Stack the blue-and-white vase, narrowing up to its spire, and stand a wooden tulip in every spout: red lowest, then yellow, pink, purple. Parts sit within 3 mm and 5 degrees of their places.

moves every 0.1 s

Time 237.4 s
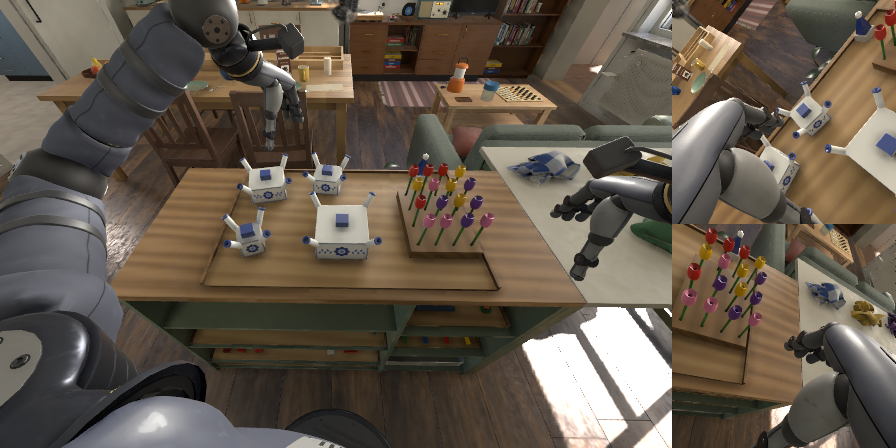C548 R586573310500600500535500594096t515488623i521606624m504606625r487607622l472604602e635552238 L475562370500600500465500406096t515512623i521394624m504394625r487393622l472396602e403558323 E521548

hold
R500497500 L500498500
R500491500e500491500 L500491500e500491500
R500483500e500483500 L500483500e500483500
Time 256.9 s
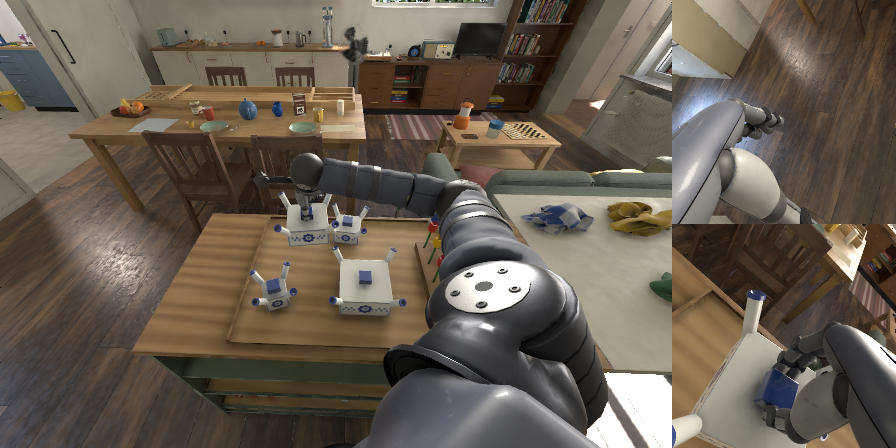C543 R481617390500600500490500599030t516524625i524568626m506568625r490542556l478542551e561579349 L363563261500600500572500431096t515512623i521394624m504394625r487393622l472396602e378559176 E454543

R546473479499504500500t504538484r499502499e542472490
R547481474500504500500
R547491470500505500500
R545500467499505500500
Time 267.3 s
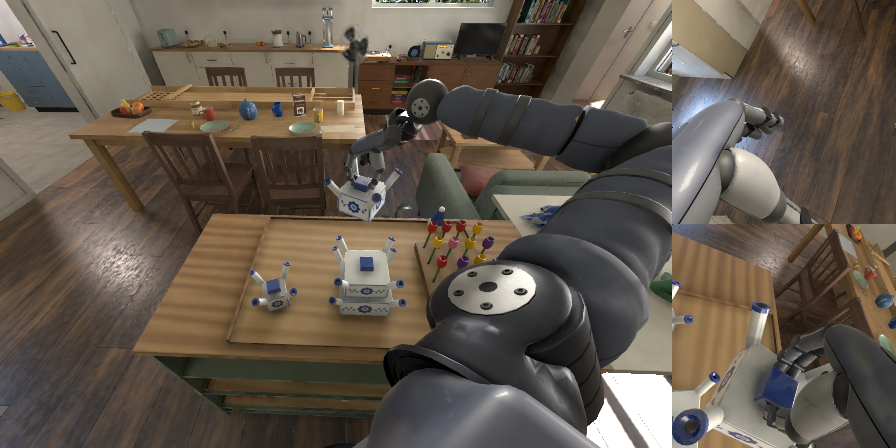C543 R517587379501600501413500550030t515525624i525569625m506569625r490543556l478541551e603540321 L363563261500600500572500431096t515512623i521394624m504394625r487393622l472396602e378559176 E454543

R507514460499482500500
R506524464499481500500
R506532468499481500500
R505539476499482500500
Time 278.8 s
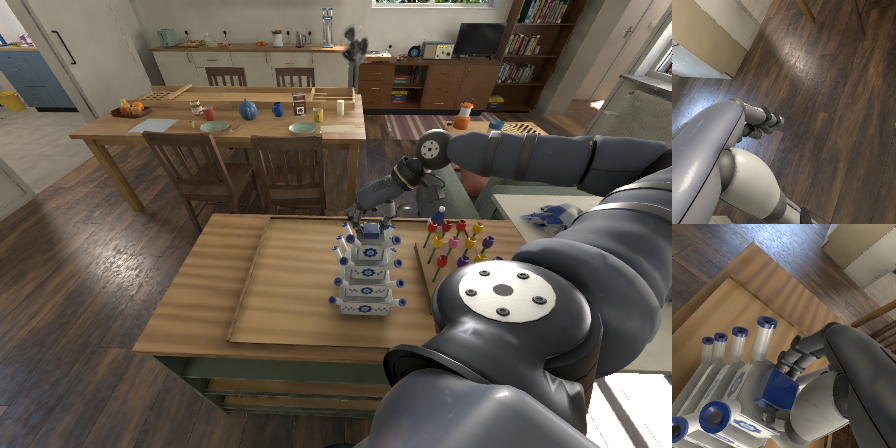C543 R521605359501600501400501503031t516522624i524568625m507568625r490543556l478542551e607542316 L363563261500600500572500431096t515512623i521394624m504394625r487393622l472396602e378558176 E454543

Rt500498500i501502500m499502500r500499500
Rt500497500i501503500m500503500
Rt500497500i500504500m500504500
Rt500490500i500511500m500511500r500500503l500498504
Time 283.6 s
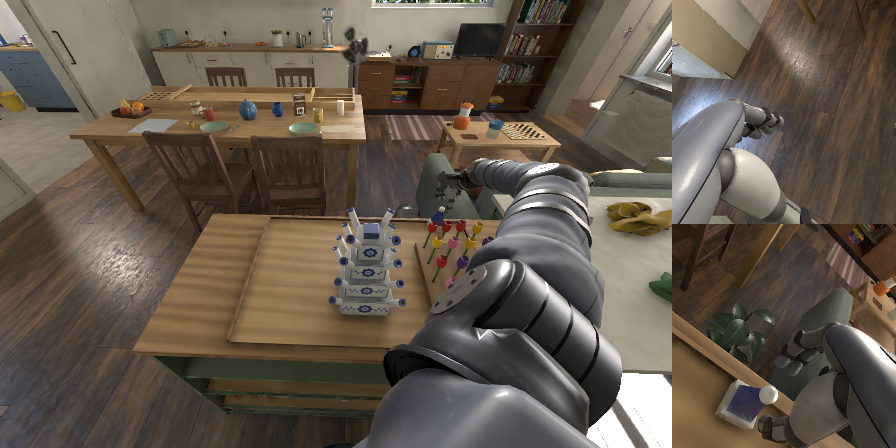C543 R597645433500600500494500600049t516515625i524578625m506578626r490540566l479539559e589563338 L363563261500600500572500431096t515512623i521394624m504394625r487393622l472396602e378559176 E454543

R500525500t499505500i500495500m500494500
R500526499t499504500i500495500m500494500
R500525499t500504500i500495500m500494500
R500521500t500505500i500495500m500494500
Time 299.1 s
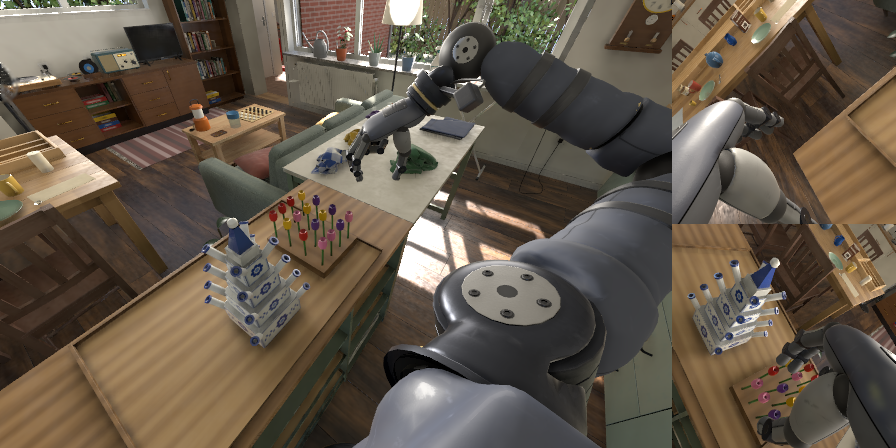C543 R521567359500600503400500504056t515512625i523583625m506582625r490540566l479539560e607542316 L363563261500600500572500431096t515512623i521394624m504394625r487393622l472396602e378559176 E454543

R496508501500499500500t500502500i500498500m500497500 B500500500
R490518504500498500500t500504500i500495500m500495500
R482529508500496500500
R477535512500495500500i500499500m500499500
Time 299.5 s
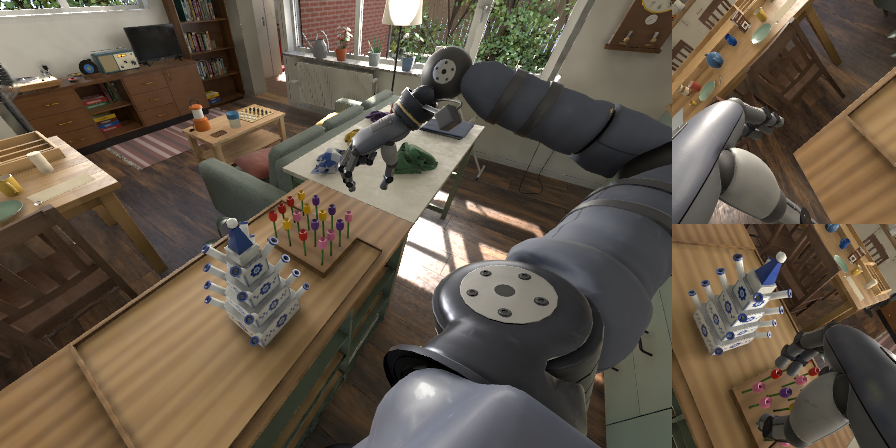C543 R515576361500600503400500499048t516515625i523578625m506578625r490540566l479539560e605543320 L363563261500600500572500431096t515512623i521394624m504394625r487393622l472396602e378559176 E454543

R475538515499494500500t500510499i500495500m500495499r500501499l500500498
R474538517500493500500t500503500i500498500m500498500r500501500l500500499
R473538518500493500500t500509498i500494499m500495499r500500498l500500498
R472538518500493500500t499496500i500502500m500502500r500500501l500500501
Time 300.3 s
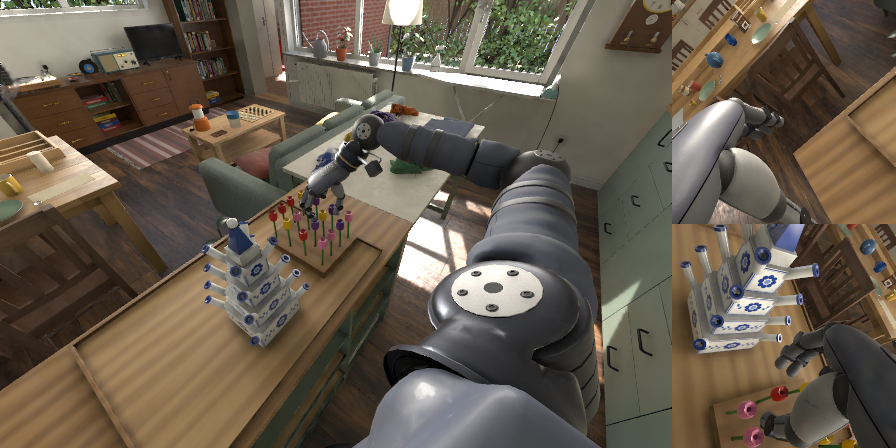C543 R491608377500600501403500477046t515517624i523577625m506577625r490541566l478539559e583560342 L363563261500600500572500431096t515512623i521394624m504394625r487393622l472396602e378559176 E454543

R472535520500491500500
R472535521500492500500
R473534520500493500500
R475532519501493500500e462518511
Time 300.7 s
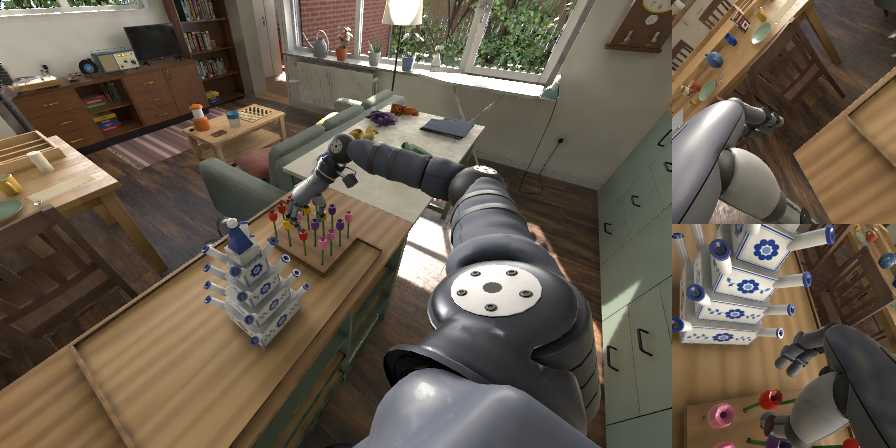C543 R479624385500600499406500465046t515517624i523578625m506577625r490541566l478539559e566571350 L363563261500600500572500431096t515512623i521394624m504394625r487393622l472396602e378559176 E454543

R481526514501495500500
R488518510501497500500
R494509504
hold
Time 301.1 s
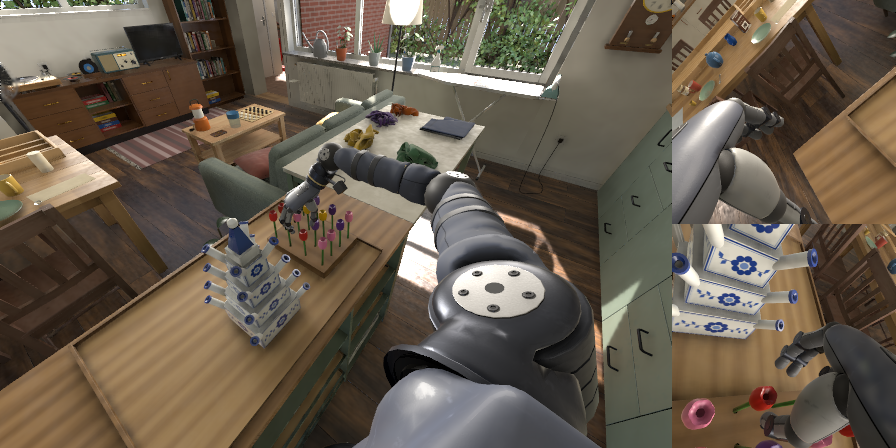C543 R475631389500600500408500461046t515517624i523578625m506577625r490541566l478539559e556575352 L363563261500600500572500431096t515512623i521394624m504394625r487393622l472396602e378559176 E454543

R501499500500500500500
hold
hold
R500511501t500505500i500496500m500497500
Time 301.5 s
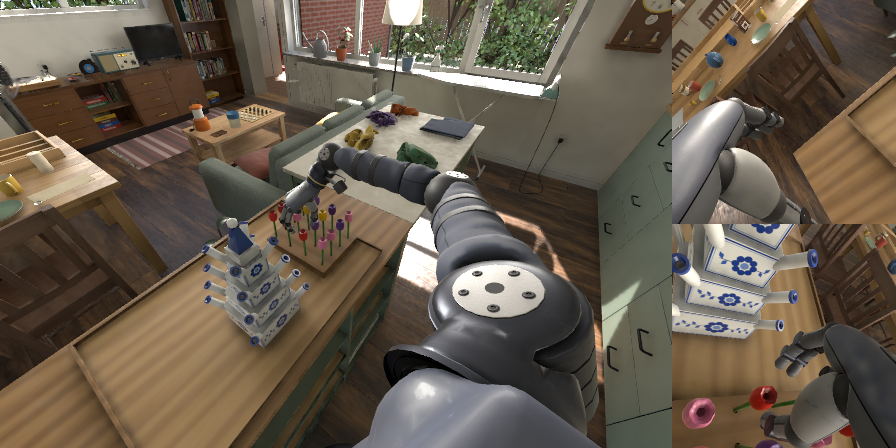C543 R475631389500600500408500461046t515517624i523577625m506577625r490541566l478539559e556575352 L363563261500600500572500431096t515512623i521394624m504394625r487393622l472396602e378559176 E454543

R500521502i500495500m500496500
R500525501t500505500i500495500m500496500
R499521501t500504500i500495500m500496500
R500512500t500504500i500495500m500496500
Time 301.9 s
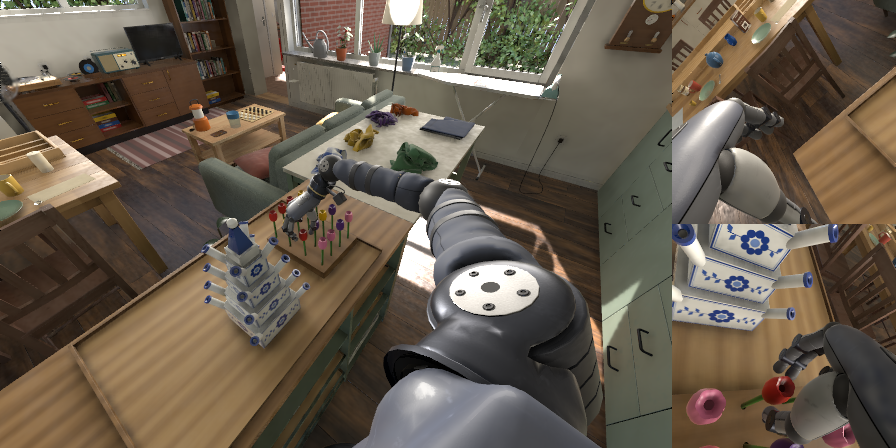C543 R475640390500600500408500461035t515522624i523572625m506573625r490541566l478539559e554579351 L363563261500600500572500431096t515512623i521394624m504394625r487393622l472396602e378559176 E454543

Rt500504500i500495500m500496500
Rt500504500i500495500m500496501
Rt500504500i500495500m500496501
Rt500504500i500495500m500495500
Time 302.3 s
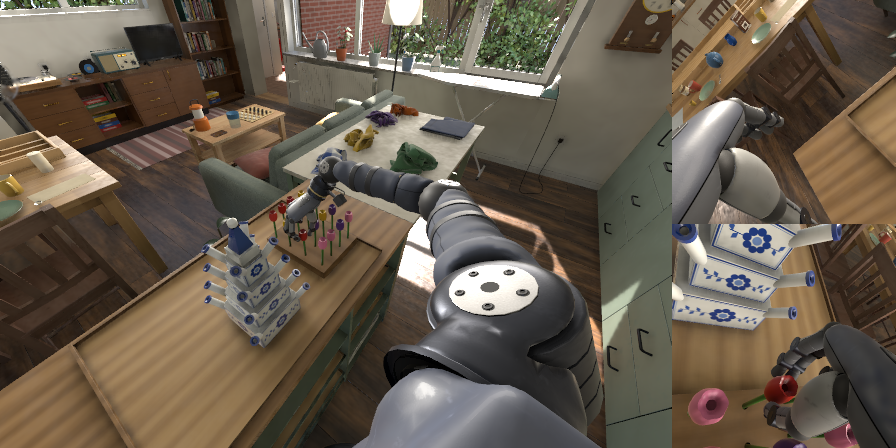C543 R475640390500600500408500461024t515527625i523565626m506567626r490541566l478539559e554580351 L363563261500600500572500431096t515512623i521394624m504394625r487393622l472396602e378559176 E454543

Rt500505500i500494500m500494500
Rt500499500i501500500m500494500
Rt501507498i500497499m500498499
Rt501514496i499495498m500496497r500500497l501500497
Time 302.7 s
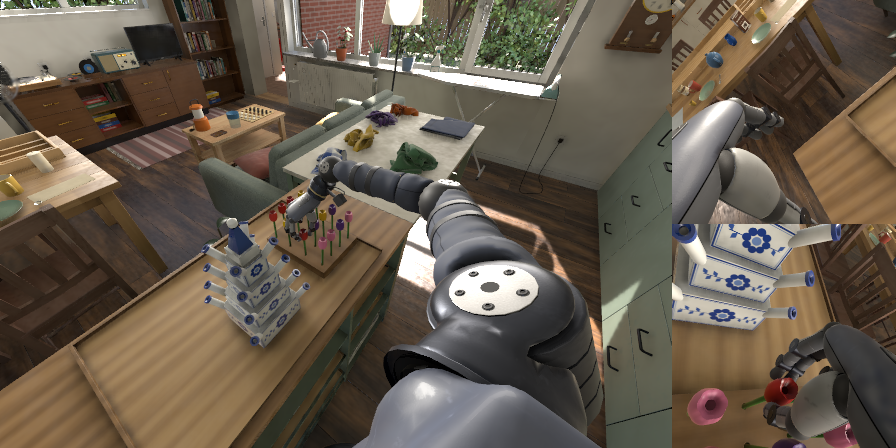C543 R475640390500600500408500461022t515527625i524563625m506564626r490541566l478539559e554580351 L363563261500600500572500431096t515512623i521394624m504394625r487393622l472396602e378559176 E454543

Rt501515496i499494498
R500498500t501512497m500495498r500500497
R500489500t501513497i499493498m500493498r500500497l501500498
R500479500r500500497l501501498
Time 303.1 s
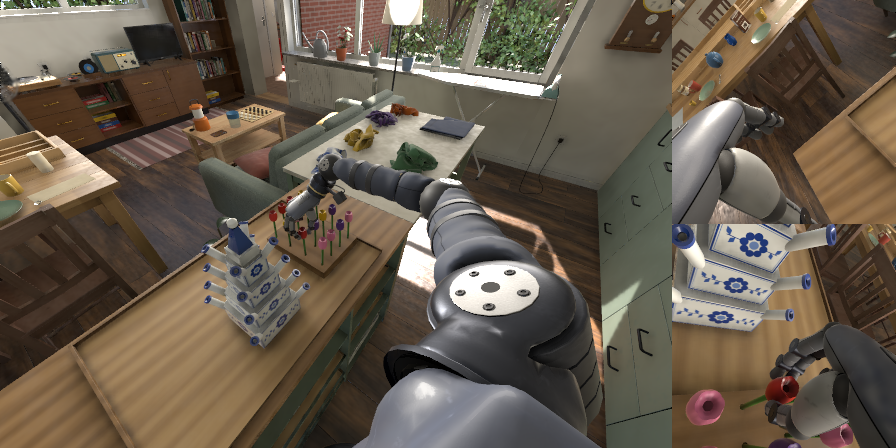C543 R475639390500600500408500461020t515529624i524563625m506565625r490540562l479539556e554579351 L363563261500600500572500431096t515512623i521394624m504394625r487393622l472396602e378559176 E454543

R501471499l500500498
R501467497t502514496r500500497l500500498
R503464489501499500500l500500498e514482501
R506463480501498500500r500501497l500501498
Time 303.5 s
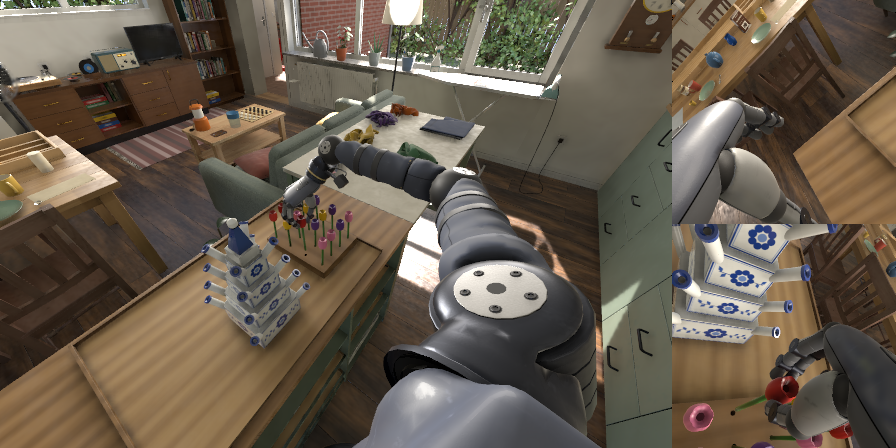C543 R476623386500600501408501460020t515529624i524563625m506565626r490540559l479540553e558573352 L363563261500600500572500431096t515512623i521394624m504394625r487393622l472396602e378559176 E454543

R507462471502497499500t502515496i499492498m499492497l500501498
R507461464502496499500t502516496
R507462460502495499500t502517495i498491497r499501498l500501499
R506464458503495499500l500501499
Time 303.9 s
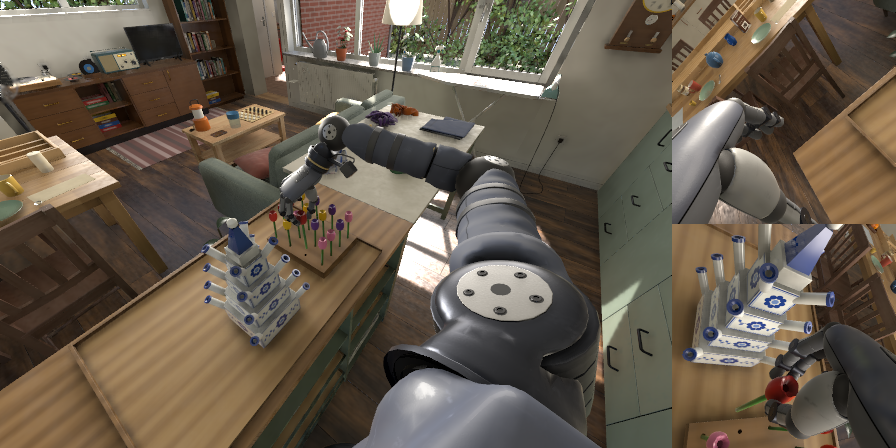C543 R479607371501600505411504455019t515529624i524563625m506564625r490542557l478541551e568566350 L363563261500600500572500431096t515512623i521394624m504394625r487393622l472396602e378559176 E454543

R505467456504494499500r499501499
R503469454504493498500r500501499
R502473452504492498500
R500476450505491498500
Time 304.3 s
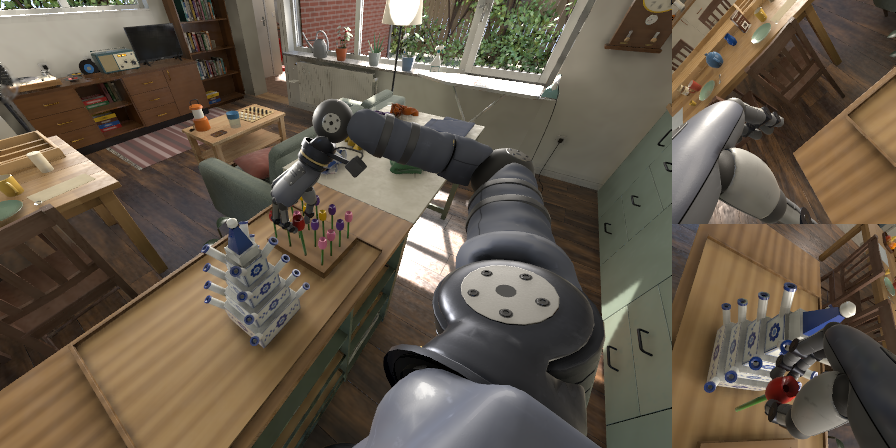C543 R480595354502599512415508447019t515529624i524563625m506564625r490542556l478542551e573562348 L363563261500600500572500431096t515512623i521394624m504394625r487393622l472396602e378559176 E454543

R497481448506490498500
R494485447507489498500
R492492446507488497500e477499511
R490498445508487497500
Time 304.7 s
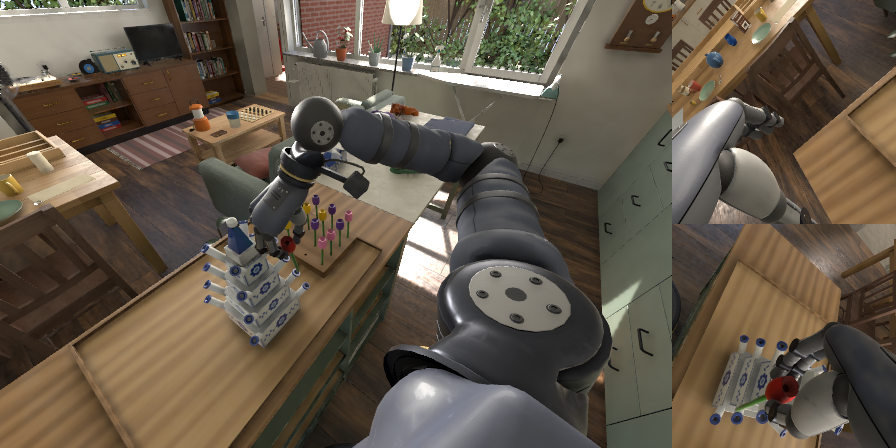C543 R478588331503597523425517436019t515529624i524563625m506564625r490543556l478542551e567560351 L363563261500600500572500431096t515512623i521394624m504394625r487393622l472396602e378558176 E454543

R487505446509486497500
R484511448509485497500
R483518452509485496500
R482523456510485496500
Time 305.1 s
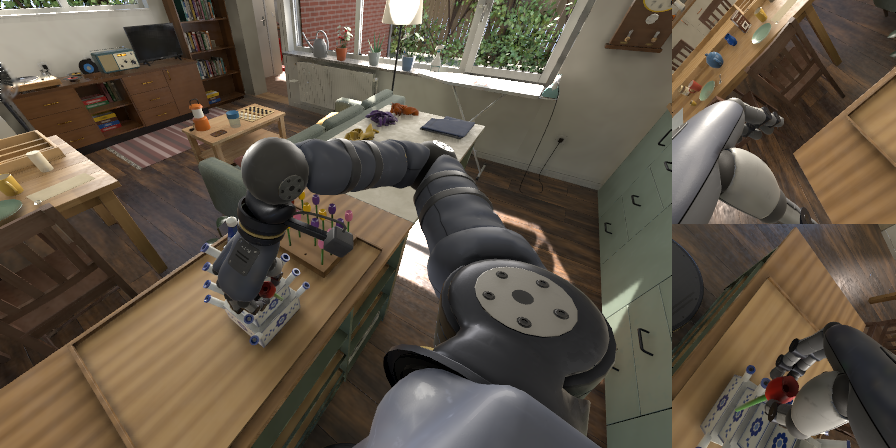C543 R471594307501592539444533424019t515529624i524563625m506564625r490543556l478542551e544562356 L363562261500600500572500431096t515512623i521394624m504394625r487393622l472396602e378558176 E454543

R480528460510484497500
R480531464510484497500
R480535469509485497500
R481536475509486497500
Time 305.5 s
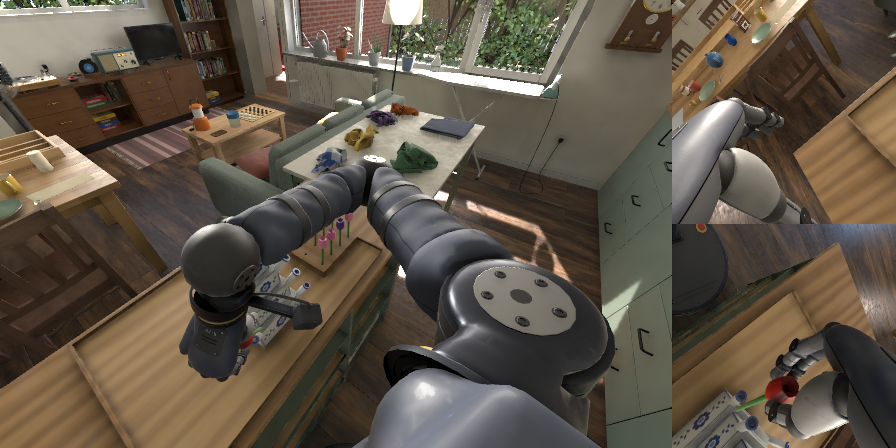C543 R462607293495585552464547419019t515529624i524563625m506564625r490543556l478542551e517568353 L363562261500600500572500431096t515512623i521394624m504394625r487393622l472396602e378558176 E454543

R485531484507488498500
R490524492505492499500
R495513497502496500500
hold
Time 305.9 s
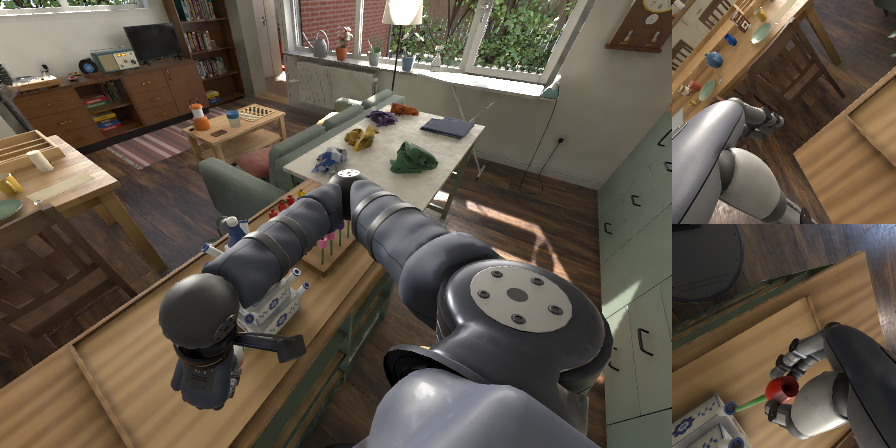C543 R458616290491582557473553419019t515529624i524563625m506564625r490543556l478542551e507573349 L363562261500600500572500431096t515512623i521394624m504394625r487393622l472396602e378558176 E454543

R501500500t501517495
R501500500500500500500
R500500501
R499503503499501498500
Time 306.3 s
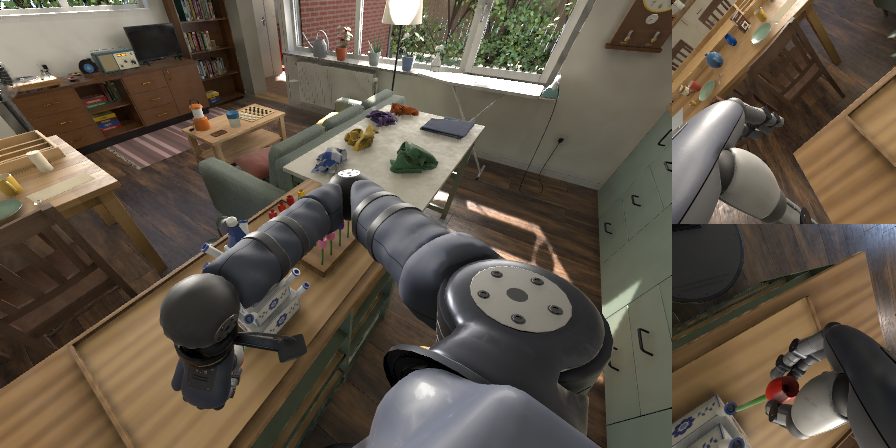C543 R458616290491582557474553419019t514529624i524562625m506564625r490543556l478542551e507573349 L363562261500600500572500431096t515512623i521394624m504394625r487393622l472396602e378558176 E454543

R499506506498502497500
R499508507498502498500
R499510507
R499513509
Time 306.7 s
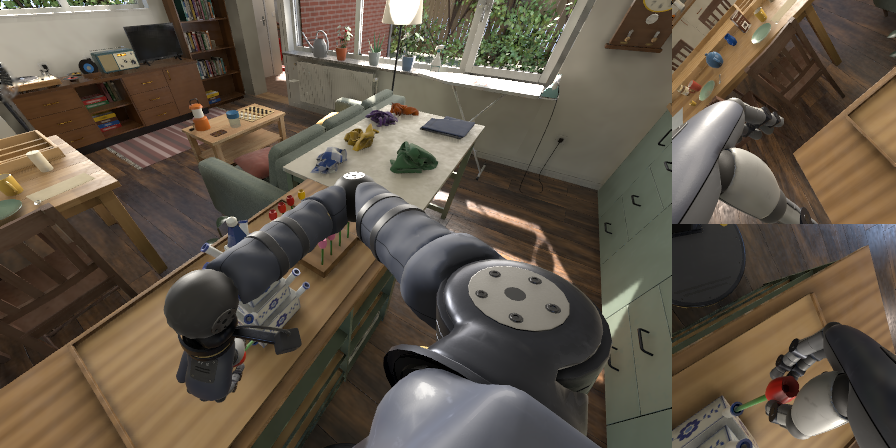C543 R458619293494583555473552419019t514529624i524562625m505564625r490543556l478542551e510575350 L363562261500600500572500431096t515512623i521394624m504394625r487393622l472396602e378558176 E454543

R499516511
R499514510
R499511508
R499506505
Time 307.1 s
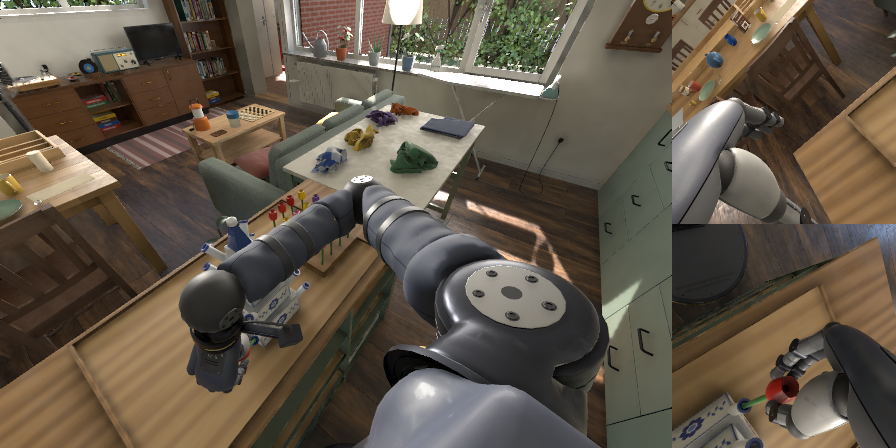C543 R457626297494583555473552419019t514529624i524562625m505564625r490543556l478542551e514577350 L363562261500600500572500431096t515512623i521394624m504394625r487393622l472396602e378558176 E454543

R500502501
hold
hold
Rt501513497i499493498m500494498
R500499500t500504499i500498499m500498499
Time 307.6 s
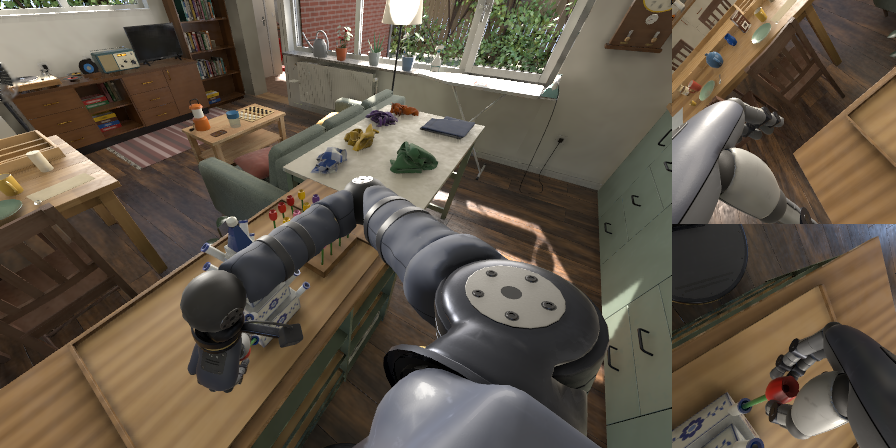C543 R457626297494583555473552419019t514529624i524562625m505564625r490543556l478542551e515577351 L363562261500600500572500431096t515512623i521394624m504394625r487393622l472396602e378558176 E454543

Rt500499500i500501500m500501500
R500499499t500498500i500502500m500502500
Rt500497500i500503500m500503500
Rt500496500i500504500m500504500
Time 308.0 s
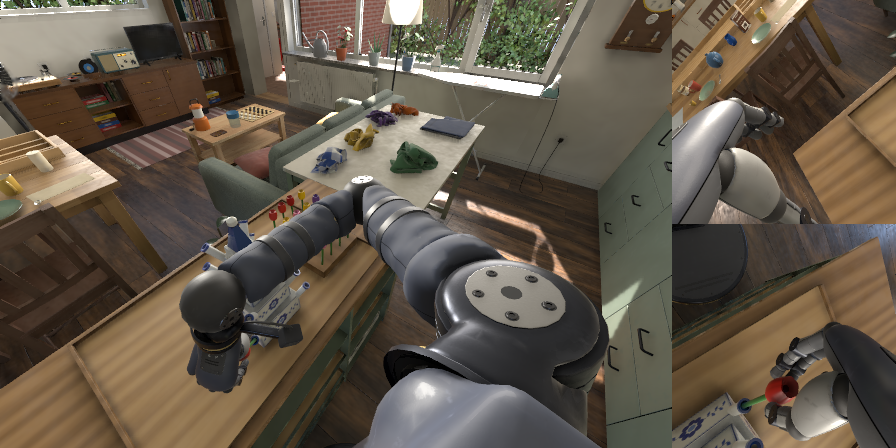C543 R457626297494583555473552419024t514527624i524565625m505567626r490543556l478542551e514577351 L363562261500600500572500431096t515512623i521394624m504394625r487393622l472396602e378558176 E454543

R500498499t501489500i500513500m500511500r500500503l500499504
R501491494t501491500r500499503l500499503
R503482488m501507500r500498507l501498506
R505473487498504501500r500499504l500500503
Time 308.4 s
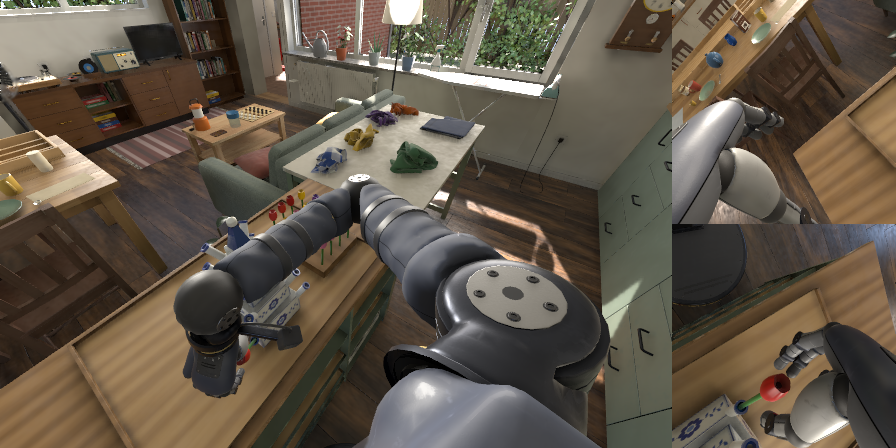C543 R458623295494583555473552419044t515518625i524576625m506576626r490542559l478541554e512576350 L363562261500600500572500431096t515512623i521394624m504394625r487393622l472396602e378558176 E454543

R507466490497508502500r500500504l500500503
R511463502496511503500r500500503l500500502
R515463515495513503500r500500502
R517465529495515503500r500500502
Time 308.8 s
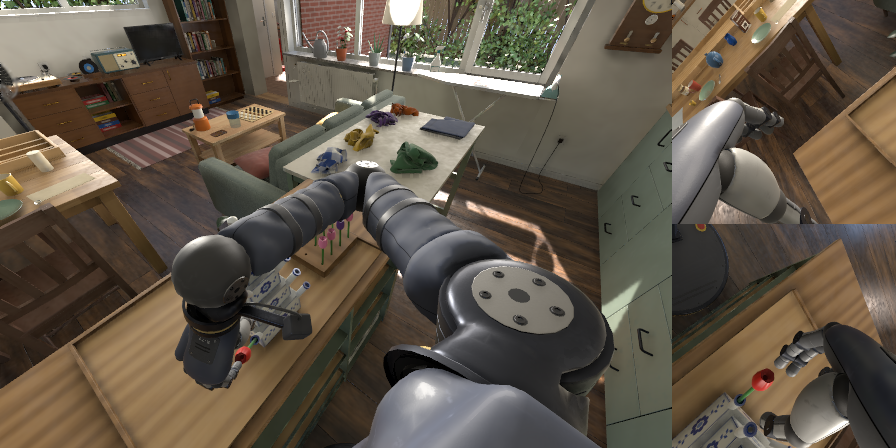C543 R462608294497586551461547420046t515516624i524578625m506577626r490541564l478540558e516569353 L363563261500600500572500431096t515512623i521394624m504394625r487393622l472396602e378558177 E454543

R518467539494516504500r500500502l501500501
R517471545494516504500e562483508
R515476548494516504500r500499501
R512480550494517504500l500499501
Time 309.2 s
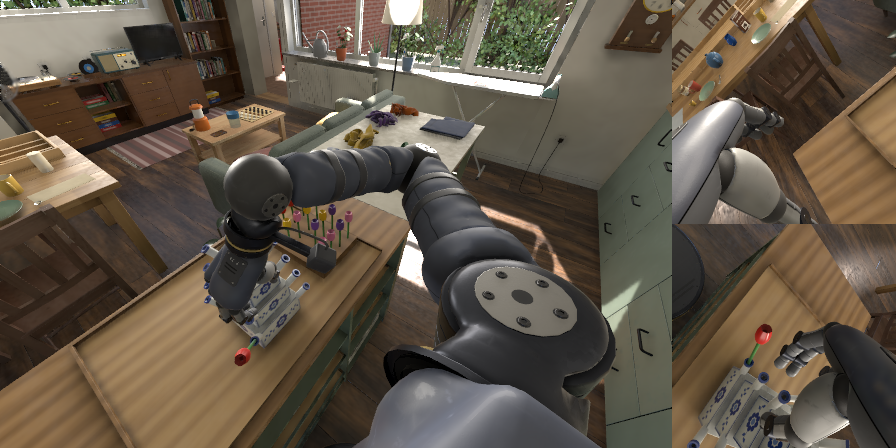C543 R469595313504591542439535429046t515516624i524578625m506577626r490541566l479540559e541563356 L363563261500600500572500431096t515512623i521394624m504394625r487393622l472396602e378559176 E454543

R510484552494517504500
R508487554494517504500
R507490556494517504500
R505492556495516504500
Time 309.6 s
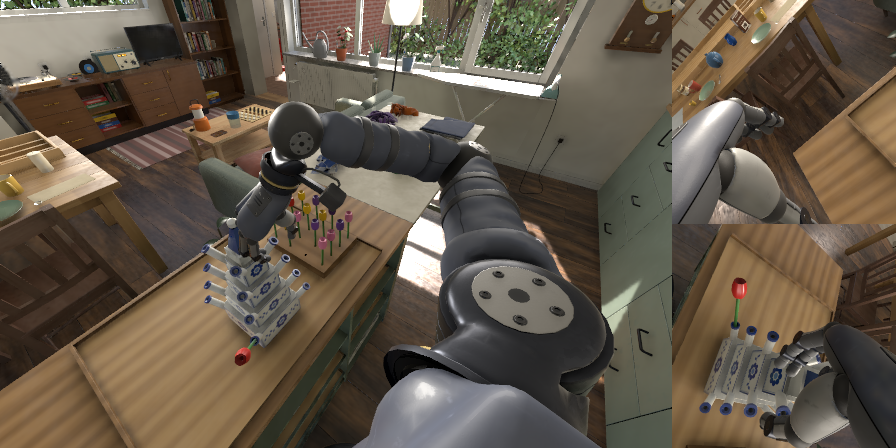C543 R473589336507595531420525445046t515516624i524578625m506577626r490540566l479539560e560561353 L363563261500600500572500431096t515512623i521394624m504394625r487393622l472396602e378559176 E454543

R503495556495516504500
R500498556495515504500
R498501556495515504500
R494505555495514504500
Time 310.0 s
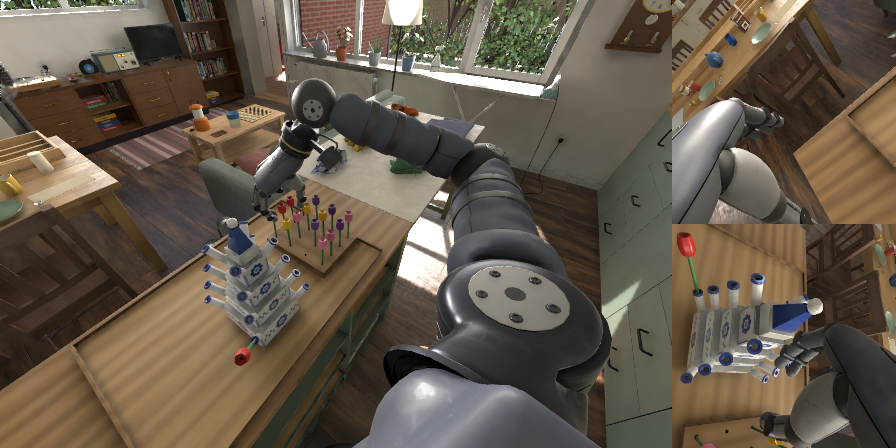C543 R473588360508597521408515463046t515516624i524578625m506577626r490540566l479539560e565561352 L363563261500600500572500431096t515512623i521394624m504394625r487393622l472396602e378559176 E454543

R492509555496514503500e491502503
R488513553496513503500
R485515551496512504500
R482520548497512503500
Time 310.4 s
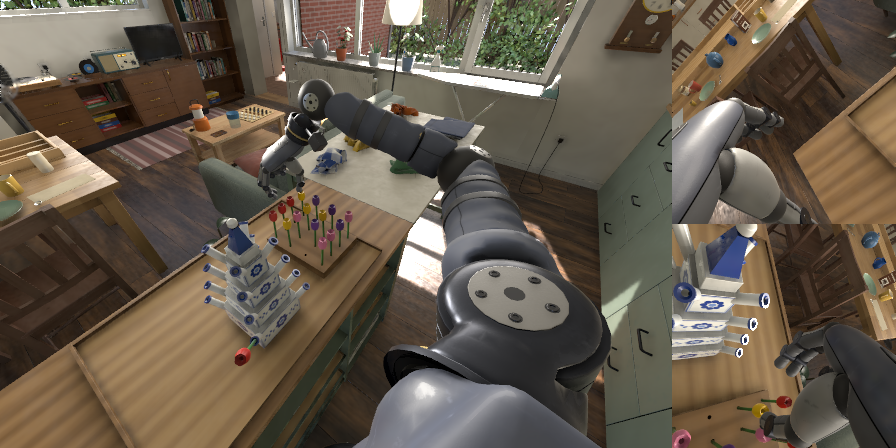C543 R470592380507599513403509479046t515516624i524578625m506577626r490540566l479539560e558563354 L363563261500600500572500431096t515512623i521394624m504394625r487393622l472396602e378559176 E454543

R479524546497511503500
R476529541497511503500
R474532537497510503500
R473536532498509502500
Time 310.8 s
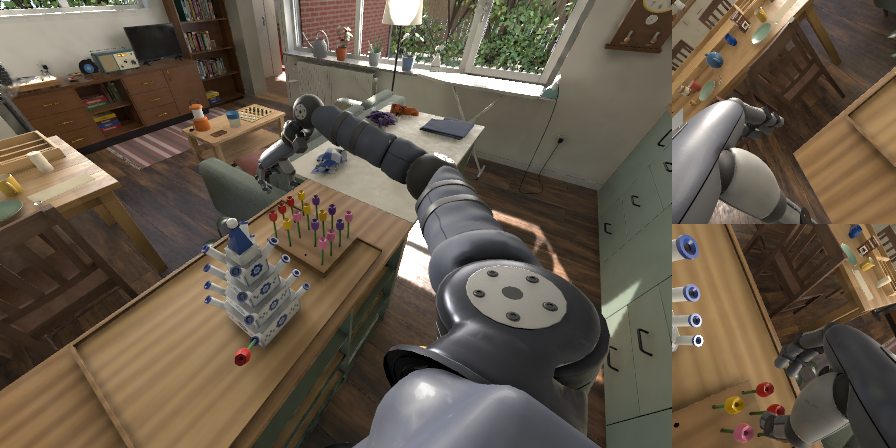C543 R459605401503600505400504497046t515516624i524578625m506577626r490540566l479539560e544568355 L363563261500600500572500431096t515512623i521394624m504394625r487393622l472396602e378559176 E454543

R472540526498509502500
R474543520498508502500e463512497
R478544514499507502500e468512496
R485537508499505502500
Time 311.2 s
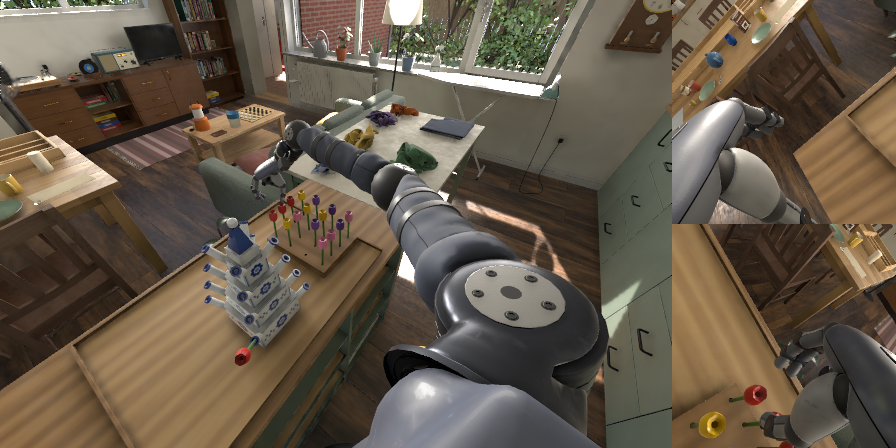C543 R449622410501600501400501509046t515516624i524578625m506577626r490540566l479539560e528573354 L363563261500600500572500431096t515512623i521394624m504394625r487393622l472396602e378559176 E454543

R491528502499503501500
R496515500
hold
hold
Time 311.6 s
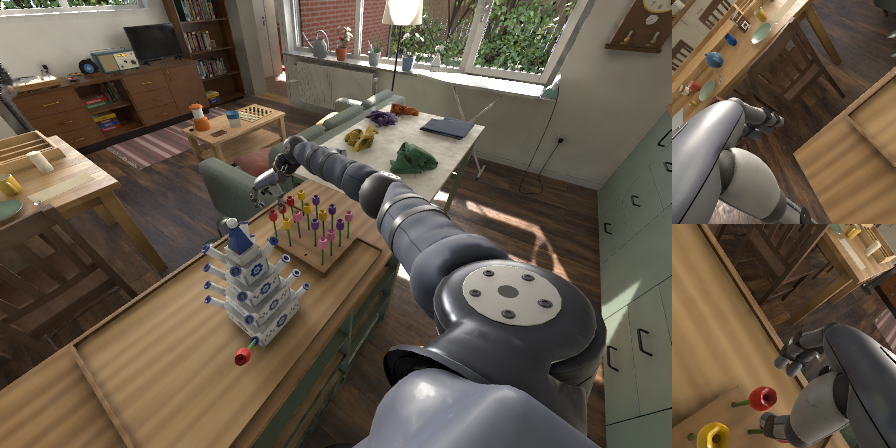C543 R447630411500600500401500512046t515516624i524578625m506577626r490540566l479539560e524576353 L363563261500600500572500431096t515512623i521394624m504394625r487393622l472396602e378559176 E454543

hold
R501511501501501500500t500504500i500496500m500495500
R502522502t500505500i500495500m500494500
R501525501t500505500i500495500m500494500
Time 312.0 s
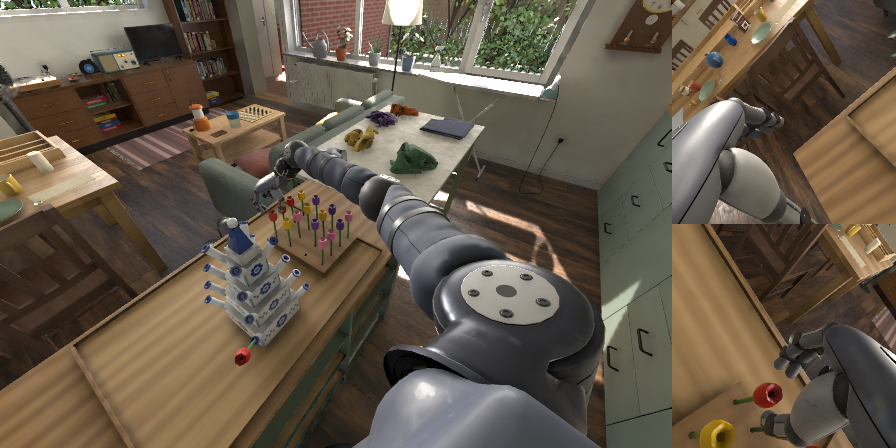C543 R447633411501600501401500513043t515518624i524576625m506575626r490540566l479539560e523578352 L363563261500600500572500431096t515512623i521394624m504394625r487393622l472396602e378559176 E454543

R499520500500500501500t500505500i500495500m500494500
R500512500t500504500i500495500m500494500
R500504500t500504500i500495500m500494500
Rt500504500i500495500m500494500
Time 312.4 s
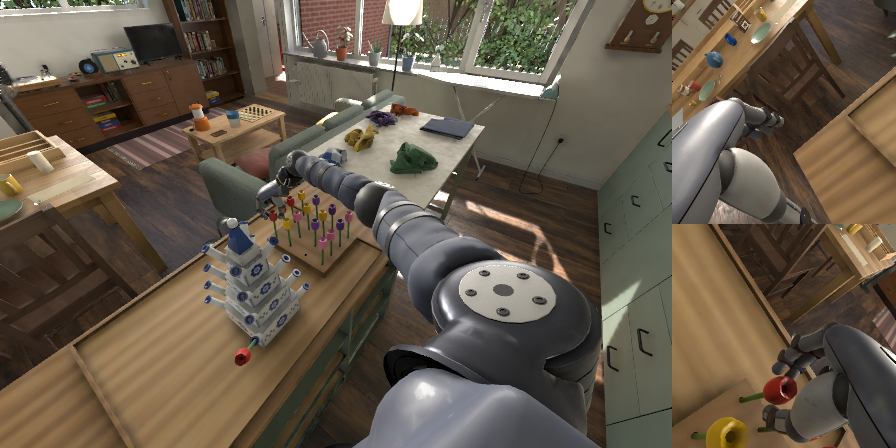C543 R447640412500600501401500513030t515524625i524569625m506567626r490540566l479539560e521581351 L363563261500600500572500431096t515512623i521394624m504394625r487393622l472396602e378559176 E454543

Rt500505500i500495500m500494500
Rt500505500i500495500m500494500
Rt500500499i500495500m500499499
Ri500494500
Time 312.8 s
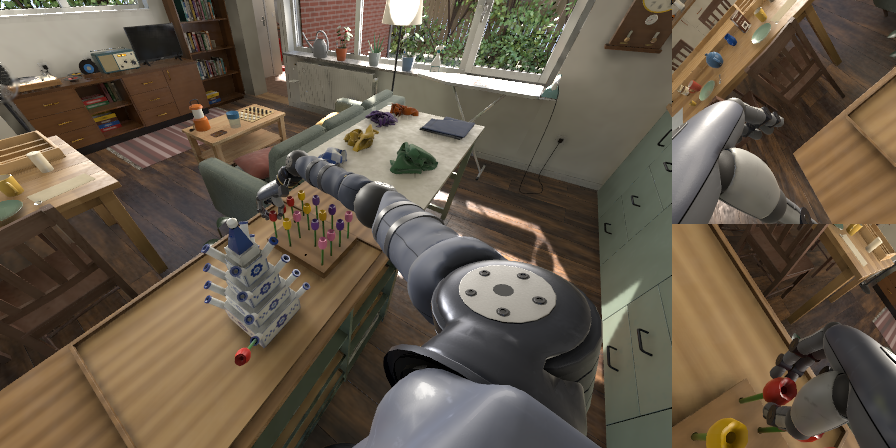C543 R447640412500600501401499513023t515525625i524563626m507563626r490540566l479539560e521581351 L363563261500600500572500431096t515512623i521394624m504394625r487393622l472396602e378559176 E454543

Rt500507498i499498499m500496498
Rt501514497i499497498m500493498r500500498l500501498
Rt502517497i499497498m499492498r500500497l501500497
R500498499i499495499l501501497
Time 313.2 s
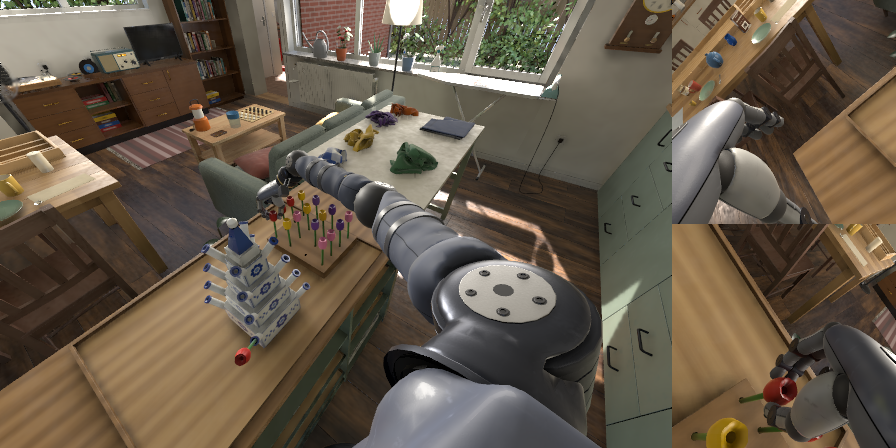C543 R447640412500600501401499513021t515527624i524563625m507563626r490540565l479539558e521581351 L363563261500600500572500431096t515512623i521394624m504394625r487393622l472396602e378559176 E454543

R500489499t501514497i499494499m499491497r500500497l501501497
R501479500r500500497
R500470500i499493498l500500498
R498467498r500500497l500500498
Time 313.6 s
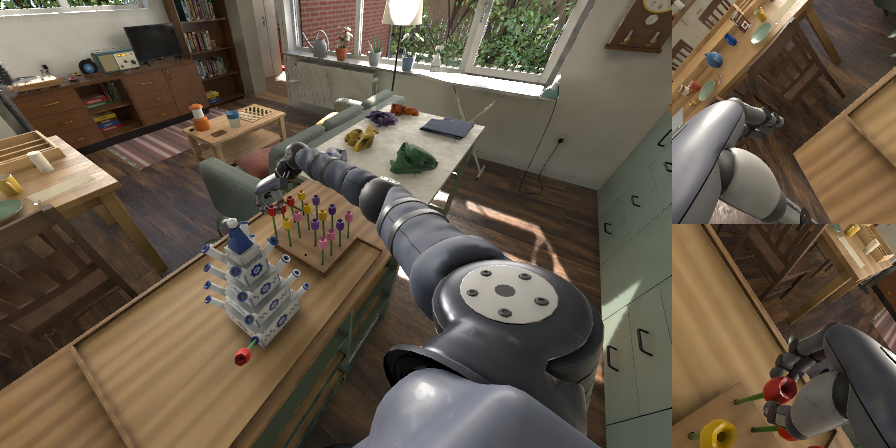C543 R447635411500600501401500513020t516528624i524563626m506562626r490540561l479540555e524578352 L363563261500600500572500431096t515512623i521394624m504394625r487393622l472396602e378559176 E454543

R493468489500500498500
R486470481500501497500t500513497r500501497l500501498e506486505
R478473470501501496500e503485505
R473476463501501495500t500515496i498493498m500491496r500501498l500501498e497487503
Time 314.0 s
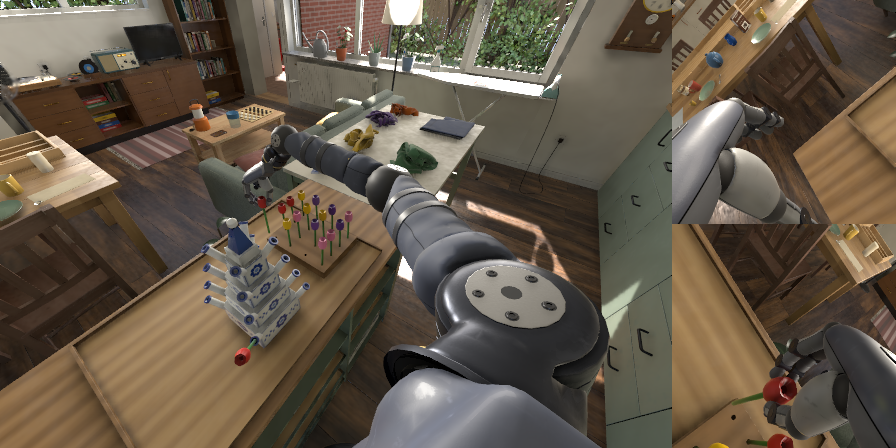C543 R443621406503600501401502514020t515527625i524563626m506562626r490540558l479541553e527572354 L363563261500600500572500431096t515512623i521394624m504394625r487393622l472396602e378558176 E454543

R469480457501501494500t501517495i498492497e488491501
R468485455501501493500t501519494m500489495r499501499e482492499
R468489455502501492500r499501499
R467492455502502491500t501518495
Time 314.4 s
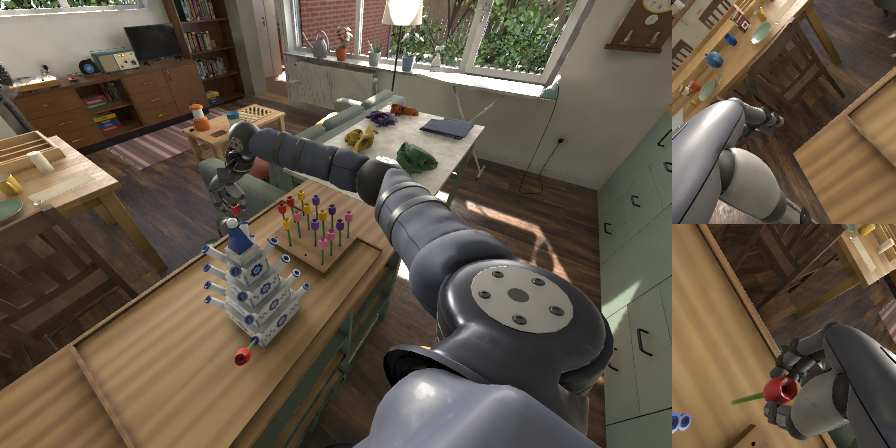C543 R431613387512599503402512515020t515528624i524563625m506562626r490541557l478541551e520569354 L363563261500600500572500431096t515512623i521394624m504394625r487393622l472396602e378559176 E454543

R467495454502502490500r500501499
R468496453502502489500
R468499453502502488500
R468501453502502488500e451491479
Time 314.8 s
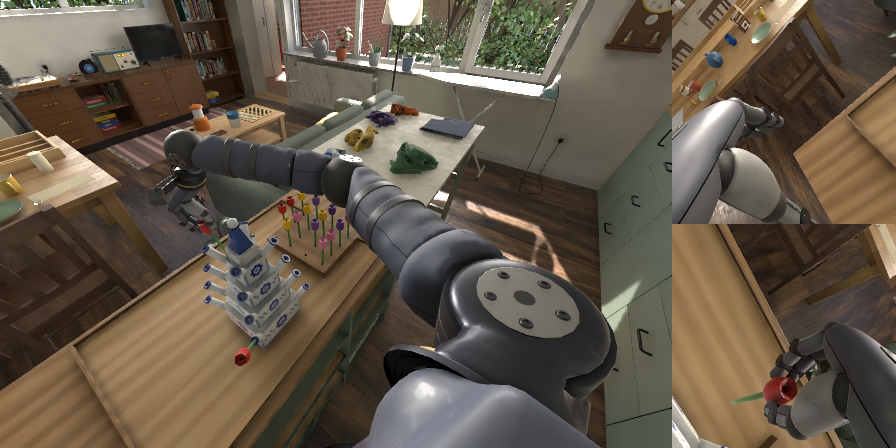C543 R416611365530595506406528519020t515528624i524563625m506562626r490542556l478541551e503566349 L363563261500600500572500431096t515512623i521394624m504394625r487393622l472396602e378559176 E454543

R468504453503502488500e450490474
R468505454503503487500e449491466
R469507455503503487500e447495458
R472509457503502488500e451496454
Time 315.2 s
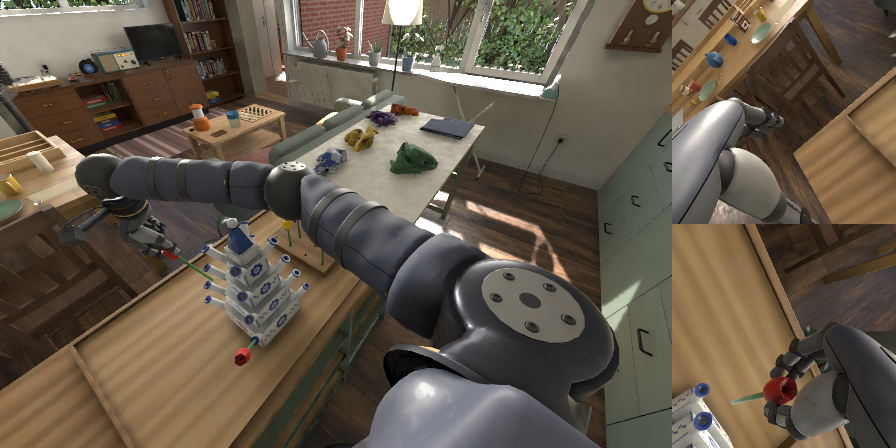C543 R404613347546589508413543524020t515528624i524563625m506562626r490542556l478541551e480562334 L363563261500600500572500431096t515512623i521394624m504394625r487393622l472396602e378558176 E454543

R479510465502501491500
R486508475502501494500
R494505488
hold
